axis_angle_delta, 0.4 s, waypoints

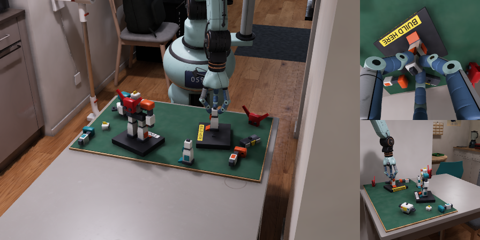R 421 22 865, 8 -2 -100, -35 94 -4, 16, tips 0 -20 146, 5 3 146, -18 12 146. Base. Camera 1769 -138 1603, -86 2 -50, 3 100 0

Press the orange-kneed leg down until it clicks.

gripper: 3.8; thumb: 0.0 -0.7 0.0; index: 1.7 1.0 0.0; middle: -0.5 0.2 0.0
base: 0.0 0.0 0.0
